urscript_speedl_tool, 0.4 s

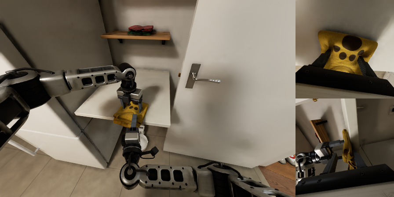R -59 380 288, -3 -1 100, 0 100 1, 47. L -85 384 374, 0 100 0, 96 0 -30, 84. Base. Camera 1265, 0 65 76, 100 0 0

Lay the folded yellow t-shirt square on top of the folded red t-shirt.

speedl(in_tool([0.001, 0.024, -0.001, -0.01, 0.00, 0.00]), a=5) # right
rq_move(170) # right
speedl(in_tool([-0.001, 0.000, 0.001, 0.00, 0.00, 0.00]), a=5) # left
rq_move(60) # left
set_base([0.000, 0.000, 0.000])
